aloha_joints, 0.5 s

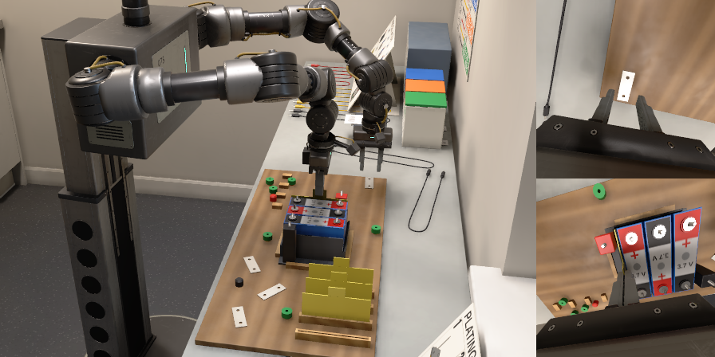R joints 98 -13 -115 78 -65 13 -3, 491 62 144, 0 -1 -100, 10 -99 1, 0. L joints 92 35 -124 76 -58 9 -129, 581 367 72, 0 0 -100, -99 -13 0, 39. Torso joints 773. Base. Camera 798 -1446 1009, -25 84 -48, 96 28 -1
[1.610, 0.612, -2.173, 1.334, -1.010, 0.164, -2.254, 0.35, 1.714, -0.227, -2.013, 1.370, -1.140, 0.233, -0.061, 0.00, 0.773, 0.000, 0.000, 0.000]

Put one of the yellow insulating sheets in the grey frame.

[1.610, 0.612, -2.173, 1.334, -1.010, 0.164, -2.254, 0.35, 1.698, -0.232, -2.024, 1.355, -1.134, 0.229, -0.069, 0.13, 0.773, 0.000, 0.000, 0.000]
